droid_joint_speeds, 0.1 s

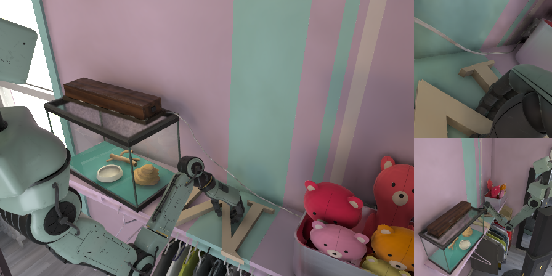R joints -41 23 106 -29 -102 47, 572 321 20, 3 8 -100, 95 -30 0, 25, tips 20 33 149, 28 76 149, 5 78 150, -16 78 145. Torso joints 840. Camera 270 -574 864, 21 85 -49, 97 -25 0

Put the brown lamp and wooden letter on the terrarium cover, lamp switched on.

[0.01, 0.00, 0.06, 0.00, -0.05, -0.05, 0.92, 0.000, 0.000, 0.000, 0.000, 0.000, 0.000, 0.000, 0.000, 0.000, 0.000, 0.000, 0.000, 0.000]
